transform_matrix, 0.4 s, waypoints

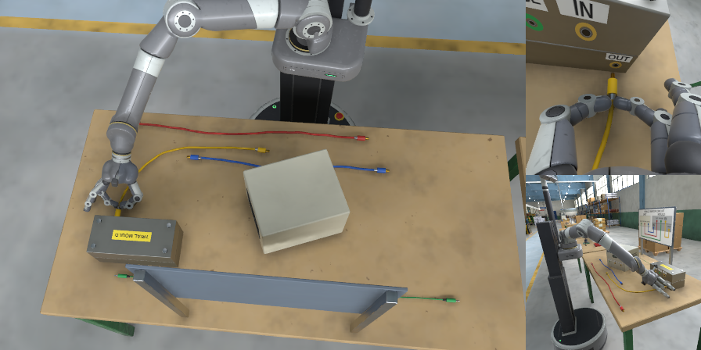R 661 -535 878, 67 -7 -74, 8 -98 17, 2, tips 0 -15 159, 30 94 176, 0 10 162, -30 94 176. Base. Camera 1115 97 2408, -39 -11 -91, -19 98 -3
matrix: 0.742 0.085 0.665 0.661 0.179 -0.981 -0.075 -0.535 0.646 0.174 -0.743 0.878; gripper: 0.002; thumb: 0.000 -0.015 0.159; index: 0.030 0.094 0.176; middle: 0.000 0.010 0.162; ring: -0.030 0.094 0.176
base: 0.000 0.000 0.000

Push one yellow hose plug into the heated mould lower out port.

matrix: 0.684 0.097 0.723 0.668 0.193 -0.980 -0.050 -0.537 0.704 0.174 -0.689 0.881; gripper: 0.000; thumb: 0.000 -0.006 0.154; index: 0.030 0.093 0.177; middle: 0.000 -0.004 0.154; ring: -0.030 0.093 0.177
